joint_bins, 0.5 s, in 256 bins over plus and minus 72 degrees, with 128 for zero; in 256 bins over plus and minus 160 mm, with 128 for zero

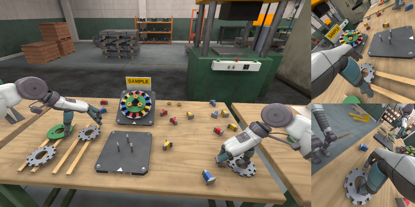R joints 77 61 -50 106 103 -79 -63, 619 -273 0, 0 -3 -100, -15 99 -3, 28, tips 24 25 133, 25 91 135, 8 54 93. L joints 106 72 -78 101 101 -55 -26, 719 371 77, 0 0 -100, -64 76 0, 119, tips 22 14 152, 30 -130 154, 6 -130 154. Torso joints 398. Base. Head 4 32. Camera 238 6 520, 85 6 -53, 7 -100 0

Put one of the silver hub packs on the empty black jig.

128 128 128 128 128 128 128 43 128 132 128 128 125 128 128 128 128 128 128 128 128 128 128 128 255 128 128 128 128 128 128 128 128 128 128 128 128 128 128 128
